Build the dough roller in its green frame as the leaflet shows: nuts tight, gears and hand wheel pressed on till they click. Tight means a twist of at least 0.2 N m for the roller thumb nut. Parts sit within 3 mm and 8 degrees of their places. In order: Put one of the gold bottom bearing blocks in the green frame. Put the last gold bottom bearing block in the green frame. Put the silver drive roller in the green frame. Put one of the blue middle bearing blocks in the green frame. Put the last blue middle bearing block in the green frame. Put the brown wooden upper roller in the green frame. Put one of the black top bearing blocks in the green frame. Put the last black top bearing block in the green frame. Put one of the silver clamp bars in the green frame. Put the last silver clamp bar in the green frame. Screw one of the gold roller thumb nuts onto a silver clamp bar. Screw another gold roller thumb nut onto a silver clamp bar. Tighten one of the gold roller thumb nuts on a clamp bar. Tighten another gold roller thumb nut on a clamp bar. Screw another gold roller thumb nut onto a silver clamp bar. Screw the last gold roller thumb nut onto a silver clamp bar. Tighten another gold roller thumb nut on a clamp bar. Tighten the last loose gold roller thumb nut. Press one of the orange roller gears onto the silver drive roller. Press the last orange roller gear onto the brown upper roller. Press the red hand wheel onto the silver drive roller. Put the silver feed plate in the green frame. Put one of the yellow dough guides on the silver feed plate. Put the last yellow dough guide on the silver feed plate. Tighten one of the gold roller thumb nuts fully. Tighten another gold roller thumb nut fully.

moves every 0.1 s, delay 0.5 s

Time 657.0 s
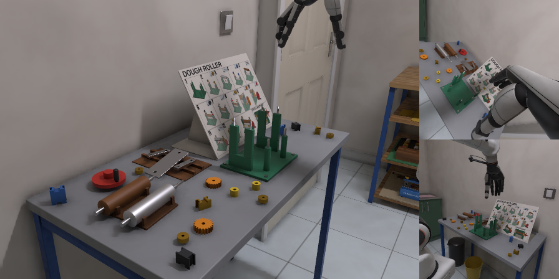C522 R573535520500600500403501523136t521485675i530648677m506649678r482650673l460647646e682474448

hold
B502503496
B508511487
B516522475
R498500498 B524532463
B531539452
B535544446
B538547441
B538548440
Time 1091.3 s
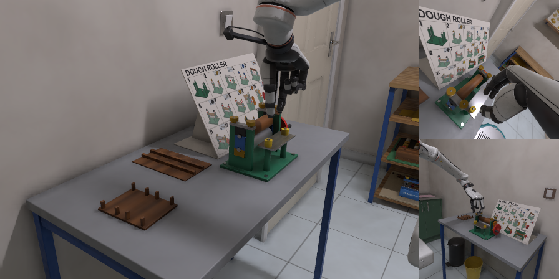C522 R544575492501600500538500592029t522541677i534591678m509591677r486557594l470556584e626476423

R494499499500497500500
R494499499500497500500
R494499499500497501500
R495499499500497501500
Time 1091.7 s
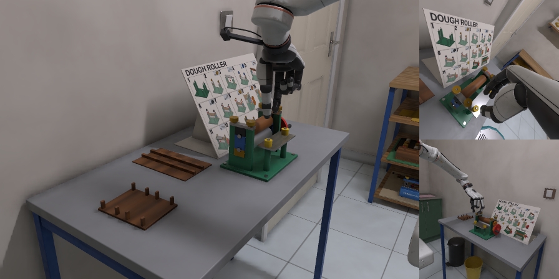C522 R541575491501600500533500594031t522540677i534592678m509592678r486557594l470555585e626477423

R495499499500497500500
R494499499500497500500
R494500499500496501500
R495500498500496501500
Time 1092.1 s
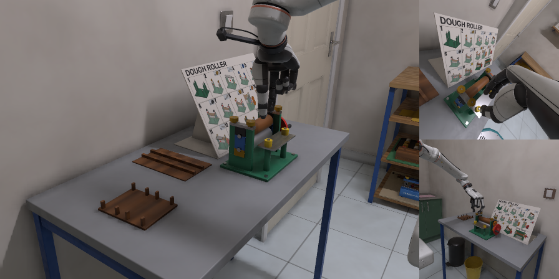C522 R538575491501600500529500596031t522540677i534592678m509592678r486557594l470555585e625477423

R495499498500497500500
R494499499500497500500
R494500499500497501500
R494499499500497501500
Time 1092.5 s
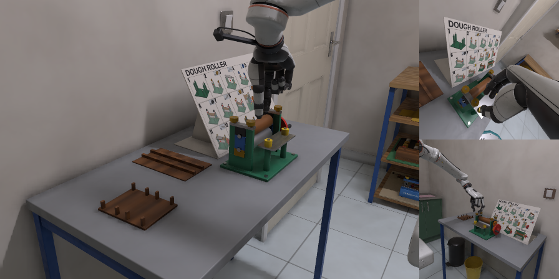C522 R536575490501600500525500597031t522540677i534592678m509592678r486557594l470555585e624477424

R494499499500497501500
R495499499500497500500
R498500499500498500500
R500501500
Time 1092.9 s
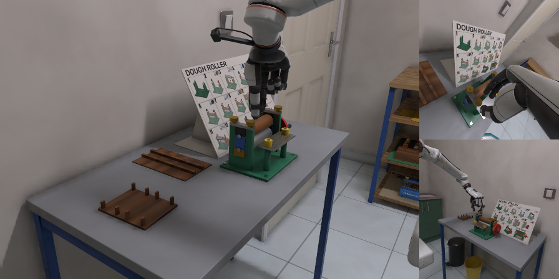C522 R532576490501600500519500598031t522540677i534592678m509592678r486557594l470555585e623477424

R501502500
R501502501
R501503500
R502503500
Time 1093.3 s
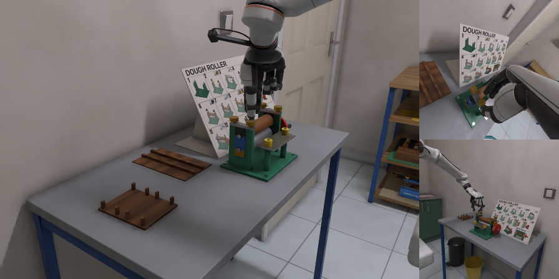C522 R530576489501600500515500599031t522540677i534592678m509592678r486557594l470555585e622478424

R502505500
R501507500
R501508500
R501507500
